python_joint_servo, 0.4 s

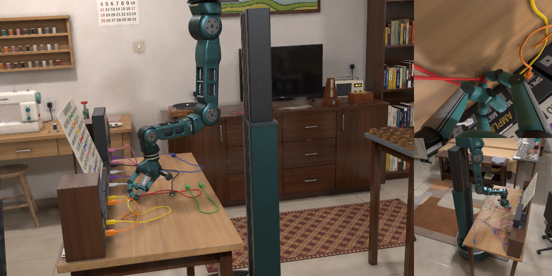R joints -27 -3 90 -2 -92 -9, 388 143 11, 46 34 -82, 66 48 58, 21, tips 0 30 105, 12 7 149, -11 6 148. Torso joints 792. Base. Camera 184 1847 628, -4 -97 -23, -100 6 -5
arm.servo_j([-0.467, -0.058, 1.578, -0.035, -1.612, -0.165])
arm.gripper.move(0.021)
arm.move_thumb(0.000, 0.030, 0.105)
arm.move_index(0.012, 0.007, 0.149)
arm.move_middle(-0.011, 0.006, 0.148)
torso.move(0.792)
base.move(0.000, 0.000, 0.000)

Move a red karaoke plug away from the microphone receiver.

arm.servo_j([-0.560, -0.079, 1.751, -0.034, -1.764, -0.166])
arm.gripper.move(0.006)
arm.move_thumb(0.000, 0.029, 0.105)
arm.move_index(-0.006, -0.003, 0.137)
arm.move_middle(0.006, -0.003, 0.136)
